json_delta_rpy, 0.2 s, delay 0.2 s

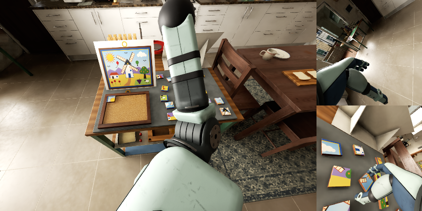R 266 -609 61, 0 2 -100, 1 -100 -2, 61, tips 13 3 105, 20 76 105, 6 77 105, -8 34 55. L 453 379 261, 0 0 -100, -99 -15 0, 81, tips 13 10 103, 18 -89 104, 3 -89 105, -11 -90 102. Base. Head -53 55. Camera 96 -58 576, 34 -46 -82, -80 -60 0

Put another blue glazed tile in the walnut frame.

{"right": {"position": {"x": -5.6, "y": -5.3, "z": -1.4}, "rotation": {"roll": -0.1, "pitch": 0.3, "yaw": -2.4}}, "left": {"position": {"x": -0.1, "y": -0.4, "z": 0.2}}}
